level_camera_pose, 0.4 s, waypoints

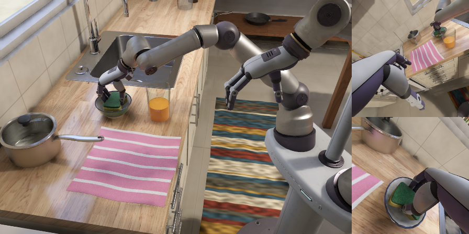R -244 723 992, 0 100 0, -99 0 12, 39, tips 17 18 138, 25 74 138, 6 73 139, -13 70 135. L 196 468 652, 0 100 0, 100 0 1, 106, tips 17 12 136, 28 -115 137, 6 -116 138, -18 -116 134. Camera 781, 0 63 78, 100 0 0
R439681498500600500401500512039t500500500i500500500m500500500r500500500 L549617413500600500600500501106t500500500i500500500m500500500r500500500

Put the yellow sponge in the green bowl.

R439683498500600500401500512023t499507499i500498499m500500499r501497499
